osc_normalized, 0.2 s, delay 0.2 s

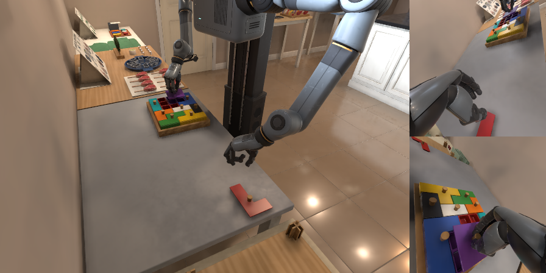R 189 -225 102, 3 1 -100, 93 37 3, 5, tips 17 36 123, 25 58 125, 6 55 124, -13 42 57. L 327 389 113, 0 -1 -100, -54 84 -1, 31, tips 17 -23 124, 26 -70 124, 6 -71 125, -13 -40 67. Base. Camera 801 772 674, -50 -62 -61, -77 63 0

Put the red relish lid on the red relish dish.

[0.000, 0.000, 0.000, 0.000, 0.000, 0.000, 1.00, 0.000, 0.000, 0.000, 0.000, 0.000, 0.000, 0.000, 0.000, 0.000, 0.000, 0.000, 0.000, 0.053, 0.154, -0.143, 0.004, 0.003, 0.017, 0.35, 0.000, 0.000, 0.000, 0.000, 0.000, 0.000, 0.000, 0.000, 0.000, 0.000, 0.000, 0.000, 0.000, 0.000, 0.000]
